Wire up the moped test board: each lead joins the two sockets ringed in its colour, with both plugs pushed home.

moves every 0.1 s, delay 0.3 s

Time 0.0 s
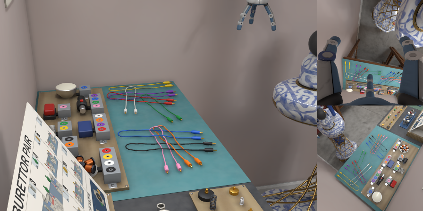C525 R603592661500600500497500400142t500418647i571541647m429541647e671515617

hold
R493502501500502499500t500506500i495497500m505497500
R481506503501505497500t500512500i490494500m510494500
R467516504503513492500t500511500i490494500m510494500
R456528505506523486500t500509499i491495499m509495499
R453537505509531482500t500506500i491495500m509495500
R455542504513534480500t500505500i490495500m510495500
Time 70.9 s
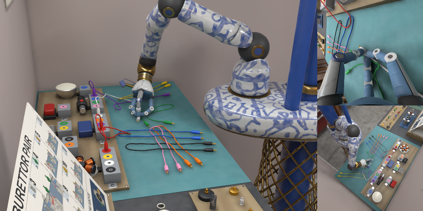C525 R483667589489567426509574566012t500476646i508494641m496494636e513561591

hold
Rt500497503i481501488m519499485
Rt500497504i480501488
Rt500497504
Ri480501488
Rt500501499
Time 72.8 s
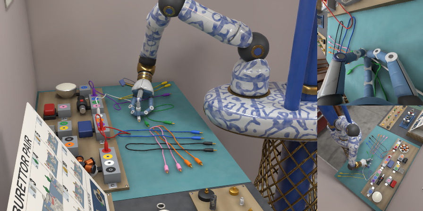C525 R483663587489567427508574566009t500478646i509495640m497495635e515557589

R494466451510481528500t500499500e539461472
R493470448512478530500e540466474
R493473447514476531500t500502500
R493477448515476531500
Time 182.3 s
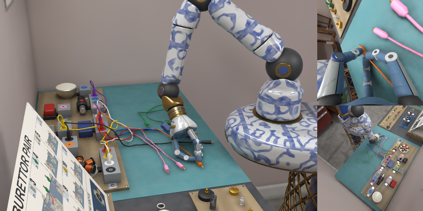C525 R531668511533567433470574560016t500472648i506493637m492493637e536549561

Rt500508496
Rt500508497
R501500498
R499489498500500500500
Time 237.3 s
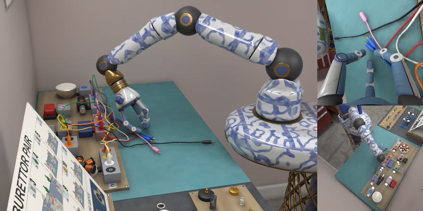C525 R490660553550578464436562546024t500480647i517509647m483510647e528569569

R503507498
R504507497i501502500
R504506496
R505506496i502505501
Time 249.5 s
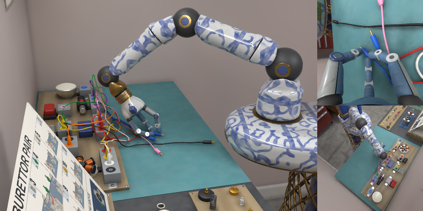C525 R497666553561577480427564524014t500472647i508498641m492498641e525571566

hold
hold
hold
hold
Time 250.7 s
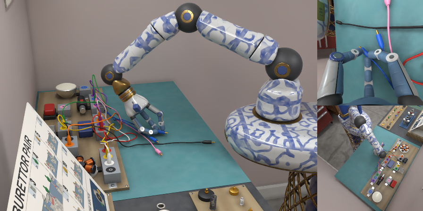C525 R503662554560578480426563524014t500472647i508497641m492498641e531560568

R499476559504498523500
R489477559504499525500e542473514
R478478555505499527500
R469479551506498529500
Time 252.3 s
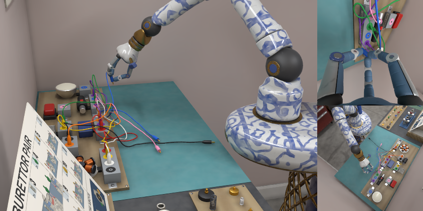C525 R448631611431571509430430513014t500472647i508497641m492498641e557545589

R496514497
R499506498
hold
hold
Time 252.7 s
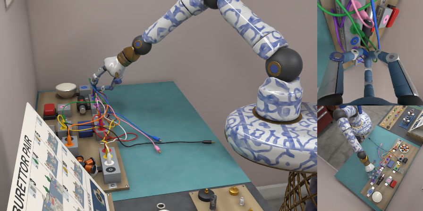C525 R439642610424564510437423511014t500472647i508497641m492498641e550554591

R500504500499500503500
R501506500499500505500
R501506500499500504500
R501505499
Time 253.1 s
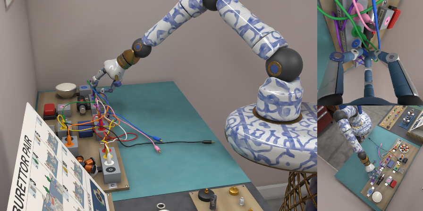C525 R438642609423563510438422511014t500472647i508497641m492498641e551555592

R500506499
R500506500
R500506500
R501505500
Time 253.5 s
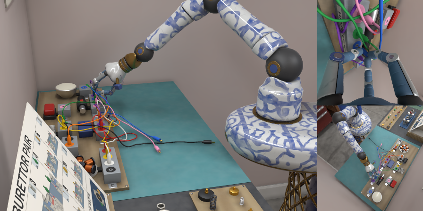C525 R439645609420560510441420512014t500472647i508497641m492498641e552557595

R501504500
hold
hold
hold
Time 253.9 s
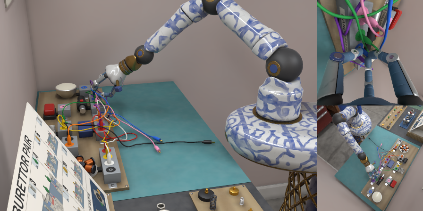C525 R439647609420560510441420512013t500472647i508498641m492498641e551558596

R501504499
R501506499
R501508499
R502509499
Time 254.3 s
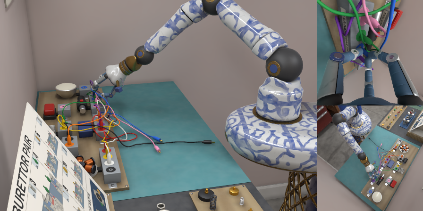C525 R439647609420560510442420512013t500472647i508499641m492499641e551559596

R502511500
R501512500
R501512499
R501513499t500496501
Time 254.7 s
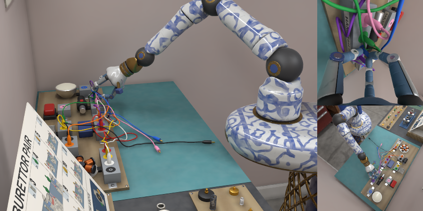C525 R439649609420559510442420512013t500473646i508501641m492501641e551560597

Rt500493502
Rt500490503
Rt500486503
Rt500483504
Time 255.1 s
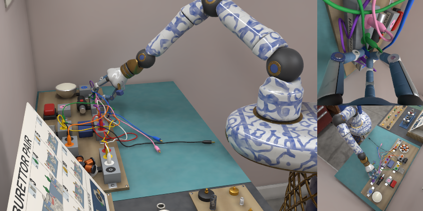C525 R440650609420559510442419512011t500476645i508503642m492503642e551560597

Rt500500502i505504504m495504504
R500507500t500502502i507506505m492506505
R498503500t500502502
R497497500t500501502i508502503m493504503
R500495499t500500501i507501502m496502501
R504496499
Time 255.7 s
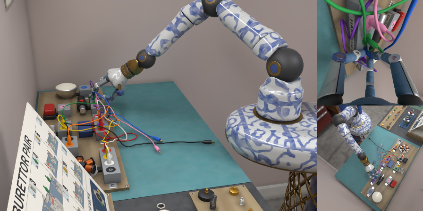C525 R440650609420560509441420512017t500480646i512509645m487507645e551560597

R508498498i507503502
R512498497i507503502
R513497498i506501501
R509498499
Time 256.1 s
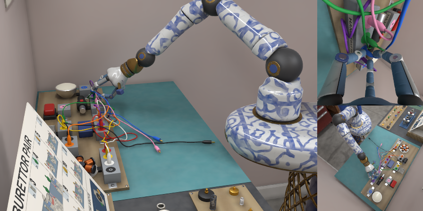C525 R441649609420560510441420512022t500480647i515509646m483510647e552558597

Ri502499500
Ri498499499
Ri496499499
R501498500
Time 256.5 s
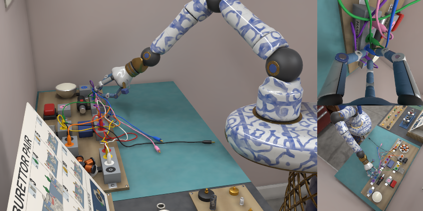C525 R445648609420560510441420512027t500480647i521511648m482510647e555556597

R505490498
R511480495
R520470488496500496500
R527466481492501490500
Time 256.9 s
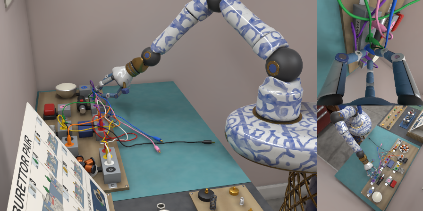C525 R446647608420560509441420512025t500480647i518510647m482510647e556555597

R532471470487502482500
R535479462482503475500
R535489457479504470500
R534496455479506466500
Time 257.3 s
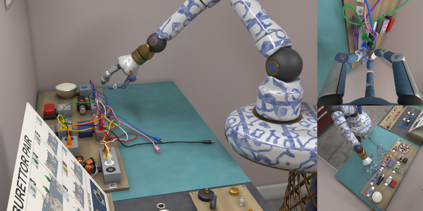C525 R457635600429571504432430521024t500480647i518510647m482510647e564540588

R531504454481507464500e480501480
R530509454483508462500
R529516456485508461500
R528521456487508461500
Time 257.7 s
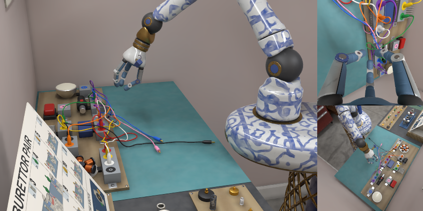C525 R472633581467593484412476542024t500480647i518510647m482510647e561533576

R527527456490508462500
R526531459492507464500
R523535464495505470500
R518536471497503478500
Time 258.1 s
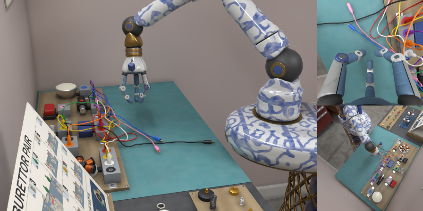C525 R485641562516593468421532552024t500480647i518510647m482510647e546544573

R513530481498501488500
R508521490
R504511496500500499500
hold
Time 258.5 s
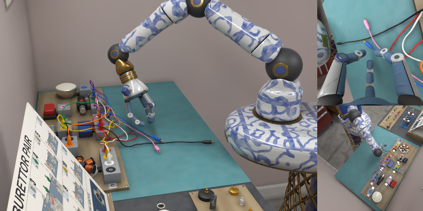C525 R494655549544581461439558553024t500480647i518510647m482510647e534558570

hold
R500499501
hold
hold
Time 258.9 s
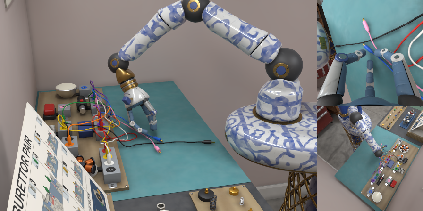C525 R495658548545581462439559553024t500480647i518510647m482510647e533559570

R507504498499500499500
R513509496497500498500
R511512496
R506513497
R503514498
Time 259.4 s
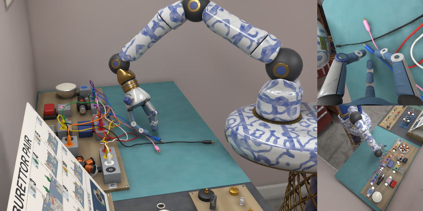C525 R498660548546579460440561552024t500480647i518510647m482510647e533559571

R501513499
R501510499m500503501
Rm499505502
Ri503507504m497507504
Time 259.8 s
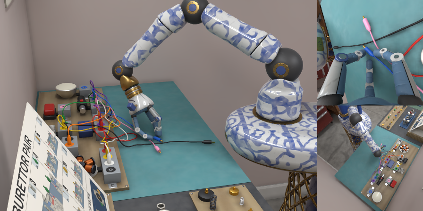C525 R499665547546579459440561552020t500480647i516505645m484505645e532562571

Ri504508504m496508504
Ri504509505m495510505
Ri505511505m495511505
Ri506512505m494512505
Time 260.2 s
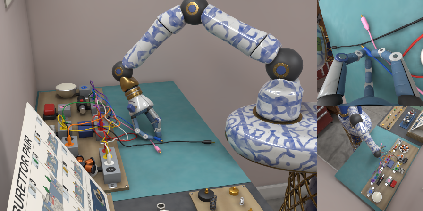C525 R499665547545579459440561552018t500480647i515503644m485503644e532562571

Rt500491500i486497497m515497497
Ri480494488m520494488
hold
Ri489499493m511500493
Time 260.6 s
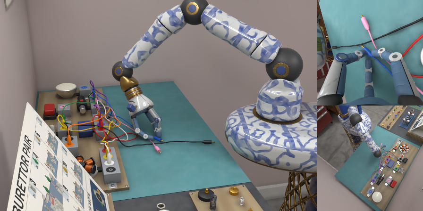C525 R499665547545579459440561552017t500478647i514503644m486502644e532562571

Ri489500495
Rm511500495
Ri488499494m512499494
Rm512499493
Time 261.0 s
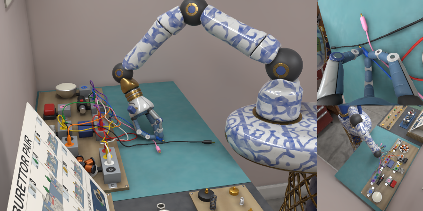C525 R500666547546579459440561552014t500472647i509499641m492499641e531562571

Ri487498493m513498493
hold
hold
Ri486498493m514498493
Ri480496486m519496486
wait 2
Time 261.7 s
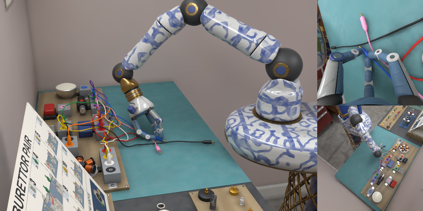C525 R500666547546579459440561552014t500471647i508498641m492498641e531562571

Ri481497488m519497488
Rt500501500
Rt500502499
hold
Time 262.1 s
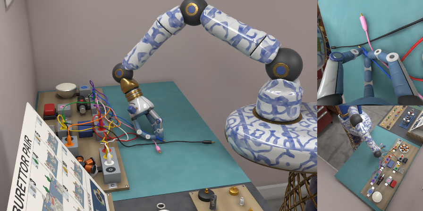C525 R500666547546579459440561552014t500471647i508497640m492497640e531562571

hold
R506492505
R514483511
R528476521501500503500
R537475531501499506500e537459515
R536477544502498510500e542461517
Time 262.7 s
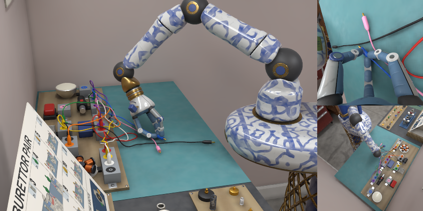C525 R502663549546579459440561552014t500472646i508497640m492497640e534559572

R529481554503498513500e543467516
R520485559503498514500
R512486561504497515500
R504487563505497517500
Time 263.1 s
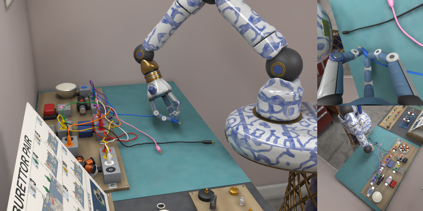C525 R516654566534586463431550552014t500472646i508497640m492497640e551543579

R497487562506497518500
R489487561507496518500
R481488559507496518500
R474488556508496519500
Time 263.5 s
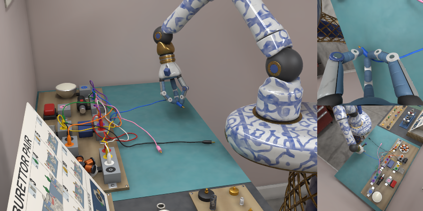C525 R518648593513594469419528552014t500472646i508497640m492497640e564536584

R469487553509496520500
R463487549510496520500
R457487545510496520500
R452488540511496519500
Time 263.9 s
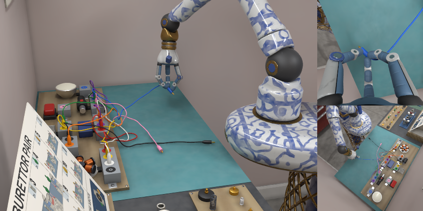C525 R507643617489597480412500548014t500472646i508497640m492497640e570538591

R453489534511497518500
R468493519507499512500
R487497506
hold
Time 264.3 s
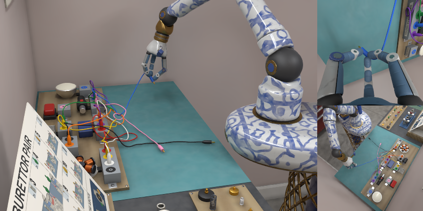C525 R488638635464593492413470540014t500472646i508497640m492497640e569544597

R499500499500500501500
hold
hold
R475494508505498507500
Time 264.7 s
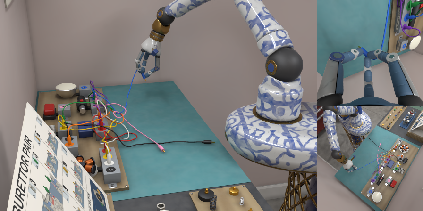C525 R484637637460591494415465539014t500472646i508497640m492497640e569545597

R451490515509497514500e490517510
R440489515511497517500
R438489511512498517500
R436490505512498516500
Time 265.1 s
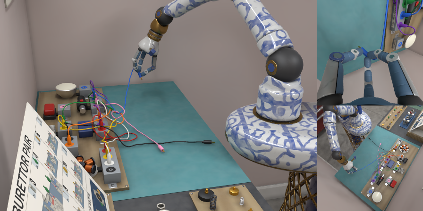C525 R474635640451587499418455535014t500472646i508497640m492497640e566548599

R436493500511498515500
R436497497511499513500
R437503495510500512500
R444516494508500510500
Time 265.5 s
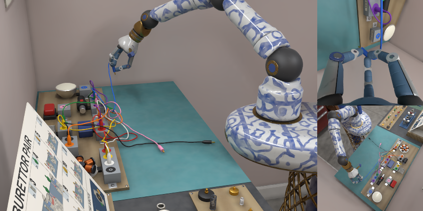C525 R447631643433574509429433523014t500472646i508497640m493497640e556558600

R456527494507500508500
R473528496
R487523497
R496513500
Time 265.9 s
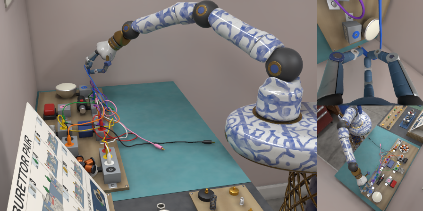C525 R424636641424563517439422514014t500472646i508497640m493497640e542574596

R499505500500500501500
hold
hold
hold
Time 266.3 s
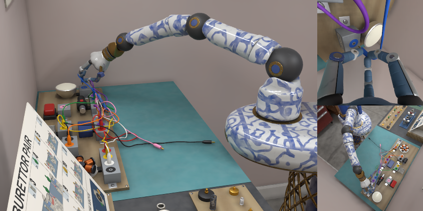C525 R420642640423561518440421512014t500472646i508497640m493497640e539581595

R503502500499500501500
R506504500
R505505501499500501500
R502504500
R500505500
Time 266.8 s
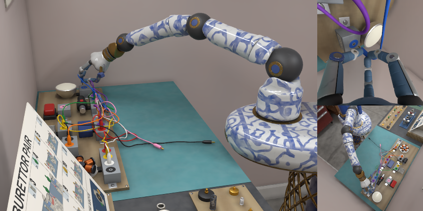C525 R421643640422561517441420513014t500472646i508497640m493497640e540580597

R500505500
R501505500
R501505500
R501504500
